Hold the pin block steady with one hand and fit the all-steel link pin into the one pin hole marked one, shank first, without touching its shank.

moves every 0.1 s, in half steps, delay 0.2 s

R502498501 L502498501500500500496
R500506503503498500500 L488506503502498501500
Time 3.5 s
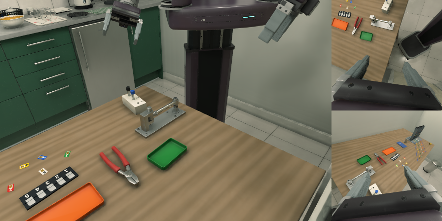C534 R461557445487549414407465494094e467459496 L567550403457590505559524577094e598452449

R499518504507496498496 L468516505503496503492
R498532506511492496500 L441528507506494502500
R498544509515486494497 L415536506509492502490
R497554510518484494500 L398546508510490503500
R494558511518484494497 L390550509509490505491
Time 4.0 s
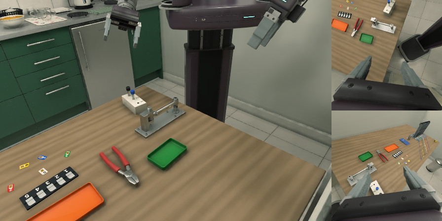C534 R461563446494556417406468485087e463462495 L555556404455589508556521580072e592456446

R496558512521484493500 L389550511509488505500
R497558513521484493497 L389550511512488504491
R498558512521484493500 L390550509512488504500
R499558507521482493497 L388552508511488506491
R501558506521482493500 L387552510511488506500
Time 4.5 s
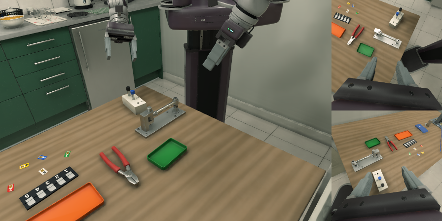C534 R459580448511569429408479466081e454471490 L525570406452587513547512587054e574469439

R503558505519484492500 L387550510511490506495
R507558503519484492500 L389552511511490506500
R508558499519482492500 L392558511512488504500
R508552499518484494500 L407562510509488505500
R510544498514488496497 L430564511506492505500
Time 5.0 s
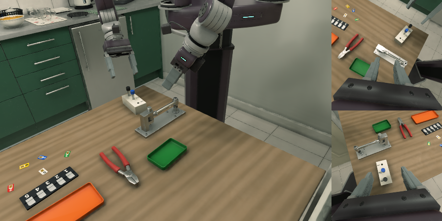C534 R460596449528579445415494448078e445481481 L494585408449584518538503592040e556491437

R510532498510492498497 L457554509505494504500
R507520498504496498497 L477542507
R503510500 L489524504
L496508502
R503498503
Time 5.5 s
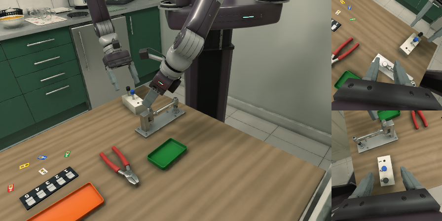C534 R462605448534582453419501442075e442488475 L482598409447582520534499594040e550508437

hold
hold
L503498503
hold
hold
L502498501
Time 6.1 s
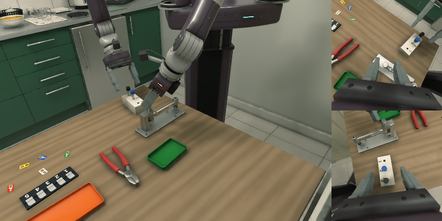C534 R462605448534582453419500442075e442488475 L482598409446582519534500594040e550508437

hold
hold
R503498503
hold
R503496503
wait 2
R508508499 L502500501500500500497
R514518496499500502497 L500504503500500500490
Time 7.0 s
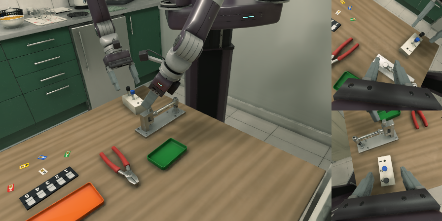C534 R462605448534582453419500442075e443488475 L482598409446582519534500594040e550508437

R517530491 L499512502
R518540487 L497516503499500502497
R520546485e506550479 L497516503e500510500
R516546487 L499514502
R512532492 L500510503502500501500
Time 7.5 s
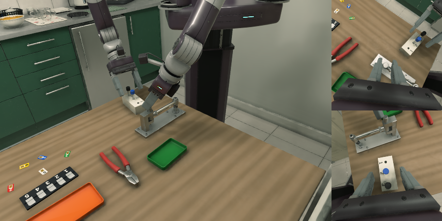C534 R465613445534582453419500442072e443498471 L481601409446582519534500594027e549511437

R507518495502502501497 L502506504
R504506498
R503500503499500502500
L502498501
R502498501500500500469 L502498501500500500473
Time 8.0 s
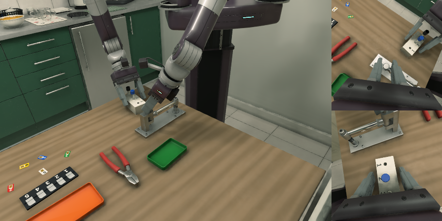C534 R467619443533582453418500442069e443503469 L481604409446582520534500594027e549514437

hold
hold
hold
hold
hold
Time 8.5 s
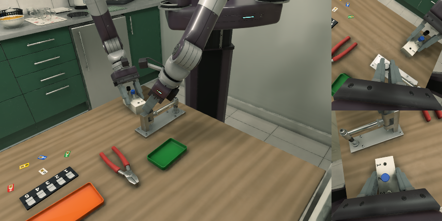C534 R467619443533582453418500442049e443503469 L481604409446581520534500594015e549514437

hold
hold
L505496504
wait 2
L505488504
L505476504
L505462504
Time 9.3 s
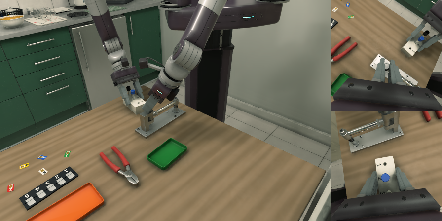C534 R467619443533582453418500442049e443503469 L481603409445581520534500594015e549513437

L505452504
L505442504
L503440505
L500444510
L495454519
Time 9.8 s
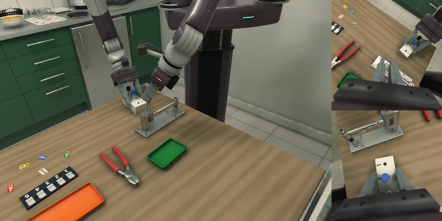C534 R467619443533582453418500442049e443503469 L481591409445582519534500594015e550501438

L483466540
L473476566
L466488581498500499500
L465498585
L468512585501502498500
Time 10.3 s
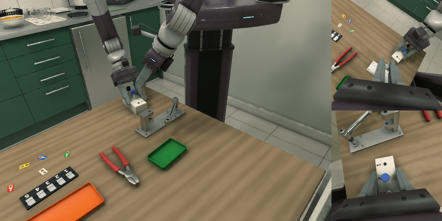C534 R467619443533582453418499442049e443503469 L475583422446582519534500594000e546491446

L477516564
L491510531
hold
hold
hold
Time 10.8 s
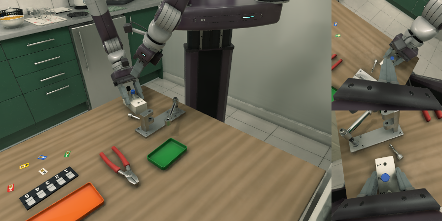C534 R467619443533582453418499442049e443503469 L470586435447582520534500594000e542491452

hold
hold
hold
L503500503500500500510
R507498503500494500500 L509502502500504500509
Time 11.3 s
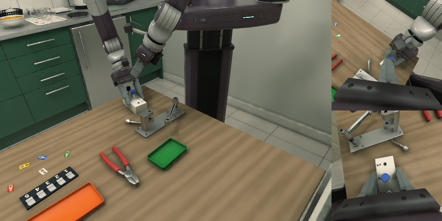C534 R467619443533582453418499442049e443503469 L470585435446582520534499594000e542491452

R514498508500484500500 L516506503500508500518
R521498512500474500500 L523512503498512499500
R526498516500468500500 L530516504498514499518
R521498512500474500500 L533522503500516500500
R515498507500484500518 L533524503500518500518
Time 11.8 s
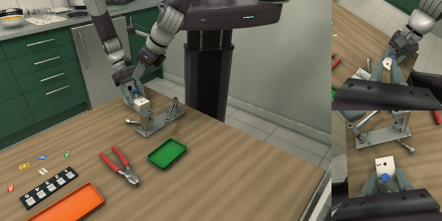C534 R471619446540582459429499429049e443503468 L474588435449583524542500591042e543492450

R509498505 L530528504500520500500
L526530503500520500516
R502496501 L523532503502518501500
R499492502 L517532504502518501500
R495476506 L512530504499516502500
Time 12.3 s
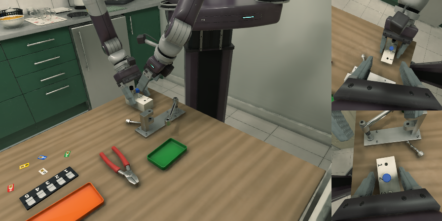C534 R473619447543582462435499424067e443503467 L481596436454582533557500582076e544498446

R490458512499498502500 L510526503499512502500
R483438515496494502500 L506518502500506500500
R480428515491486505500 L503512503500502500500
R484438510479466514500
R489454504468448518500
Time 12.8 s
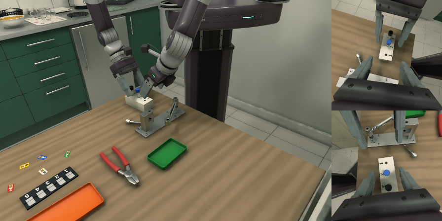C534 R469607449543582461439495421067e443490471 L483603436457582537565500576076e544505444

R493464497463440521500
R490468490461440523500
R492474481461440523500
R493480474461442523496
R494486469461442523500
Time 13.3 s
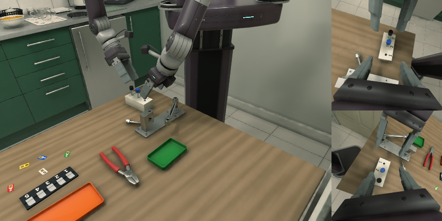C534 R466597447548577458489458410067e445484473 L483603436457582537565500576076e544505444

R495490468462442526492
R495492468462442526500
R495494468461442523496
R497498469461442523500
R498500468460442524497
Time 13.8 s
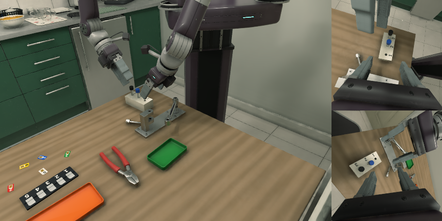C534 R464595438554573459545433441055e446485468 L483603436457582537565500576076e544505444

R498498468461442523500
R497498469461442523496
R497500469461442523500
R497500469461442523497
R497502469461442523500
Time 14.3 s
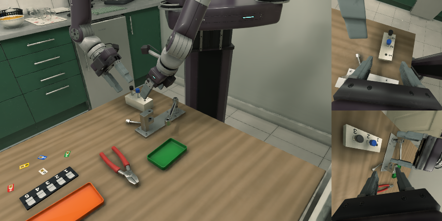C534 R462596430561571464576435502048e448489460 L483603436457582537565500576076e544505444

R498506470461442520496
R500510472461442520500e512528476 Le497502500
R501516473461440520496
R502520478461440520500
R504524483462440518500
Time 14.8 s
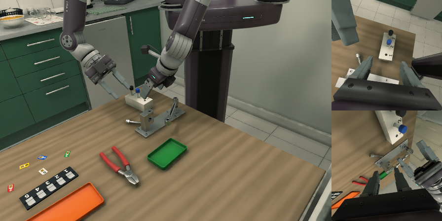C534 R462599421565571474567462564037e450495453 L483603436456582537565500576076e544505444

R504530488463440517500
R508534493466442517500
R511542496473456514500
R513548500483472509500
R512546502492486504500
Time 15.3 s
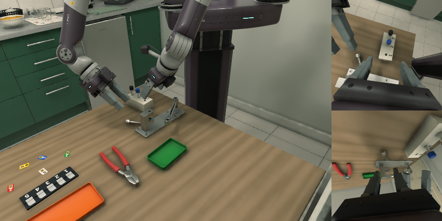C534 R463608418566574485527496596037e452504447 L483603436456582537565500576076e544505444

R507536501
R504518501
hold
hold
hold
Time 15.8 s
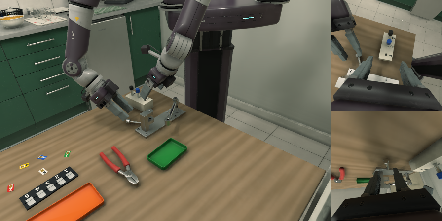C534 R464616418566574487520500598037e452511445 L483603436457582537565500576076e544505444

hold
R503502503499500502497 L497508503500502500500
R505508504499500502493 L493520505500502500495
R505514504 L488534511500502500500
R503518503 L484544513500504503500
R503520503 L483550515
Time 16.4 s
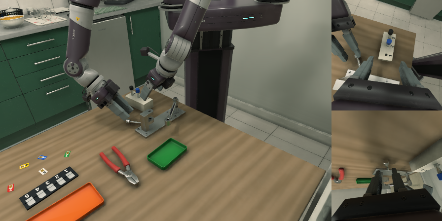C534 R465617418565575486521500598030e452513445 L482607436457582538566500575071e542510445

R505520504 L486548514
R503514503 L491534511
R503508503500502500497 L495520509
L498508506
R500498503499500502500
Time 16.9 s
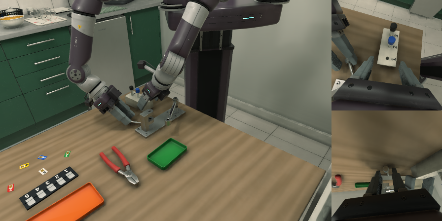C534 R465622418565575486521500598030e452517445 L478618439457582539567500574071e541523447

R500498503
R502498501500500500472 L502498501500500500467
hold
hold
hold
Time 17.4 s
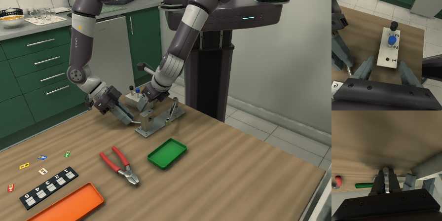C534 R465623418565575486521500598015e452517445 L477619440457582539567500574052e541523447

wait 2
R495480503497498500500
R488464503493494502500
R483460502478480505500
R486462502461464510500
R488462503452456515500
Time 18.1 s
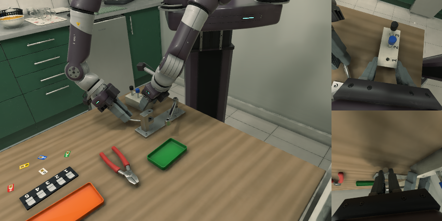C534 R463618418564575485517505598015e451512447 L477619439457582539567500574050e541523447

R488462506449454516500
R488462508448452517500
R491462511448450520500
R495464516450452521500
R499466520450452521500
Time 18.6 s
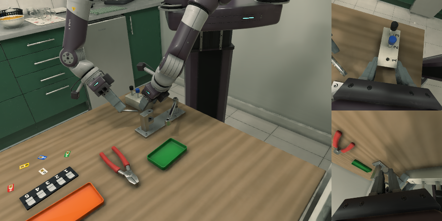C534 R459609419562575476474548584015e451503452 L477619439457582539567500574050e541523447

R502468522451450522500
R506472528451450522500
R509476530452452525500
R511480532450452527500
R515482532452450528500
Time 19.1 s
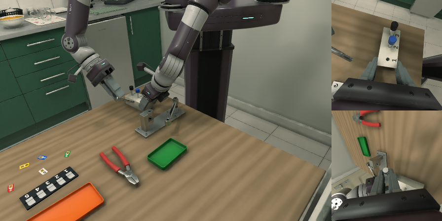C534 R459601425559574468433567533015e453495460 L477619439457582539567500574050e541523447

R515484532453450529500
R517484534455452531500
R517484534455452531500
R521486532455452531500
R523490529455452533500e523496532 Le502502501
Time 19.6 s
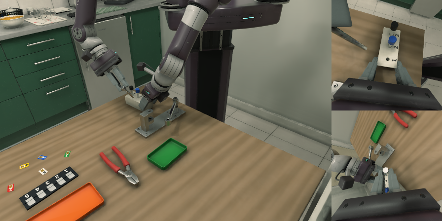C534 R462597433554574459416546472015e457490469 L477619440457582539567500574050e541523447

R527494527457452535500
R534498525461456533500
R547506525477474520500
R554516525492490507500
R540524517499498502500
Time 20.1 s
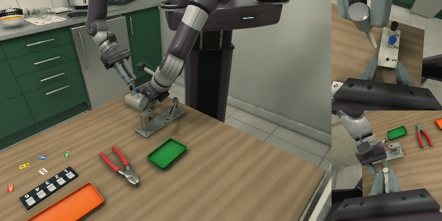C534 R470595440550572452430502429015e464489476 L477619440457582539567500574050e541524447

R519524508
R507514503
R503504503
hold
hold
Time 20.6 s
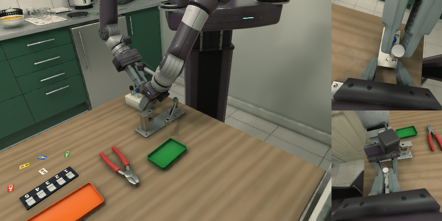C534 R477601443550572452431500428015e464492476 L477619440457582539567500574050e541524447

R502498501500478500500
R500498500500456500500
R500500497501440498500
R500500497501430498500
R501500498501426498500
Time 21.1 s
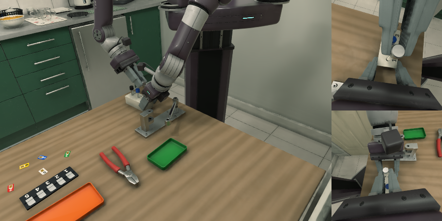C534 R476601443562572468454500411015e461494470 L477619440457582539567500574050e541524447

R503500500501426498500
R503500500501432498500
R503500500502440501500
R503500500502454501500
R503500500500470500500
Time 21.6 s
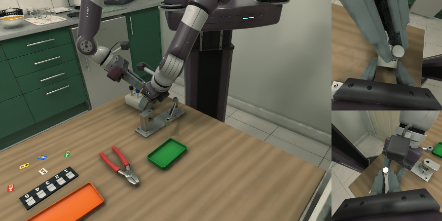C534 R476601443569571514517502402015e462499454 L477619439457582539567500574050e541523447

R502498501498484499500
hold
R503498503
hold
hold
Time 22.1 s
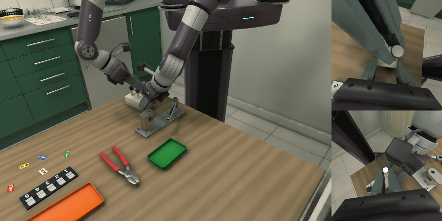C534 R476602442567571524532502405015e463500450 L477619439457582539567500574050e541523447

R500502503
R499506502e489506494
R499508502e488506493
R499510502e492508494
R500510503e495508496
R503508503
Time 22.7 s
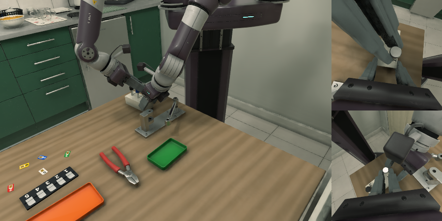C534 R475604442567570524532502405015e461502449 L477619439457582539567500574050e541524447

R503508503
R502510501
R502510501
R502510501
R502510501
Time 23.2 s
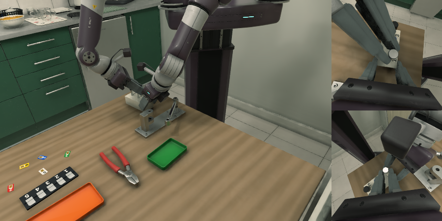C534 R475607442567570524532502405015e461504449 L477619439457582539567500574050e541524447

R502508501
R502508501
R503510503
R502508501
R502506501
